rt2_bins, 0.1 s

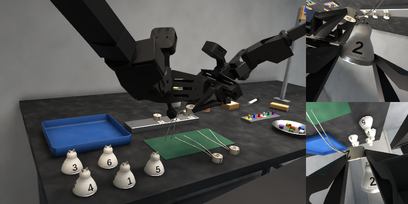R 371 -110 148, 15 78 -60, -99 17 -4, 27. L 365 -41 202, 58 -79 -22, 79 61 -10, 48. Camera -93 355 347, 77 -56 -29, -57 -82 6

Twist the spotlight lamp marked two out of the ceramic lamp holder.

0 129 128 124 133 126 119 169 139 137 120 139 137 131 85
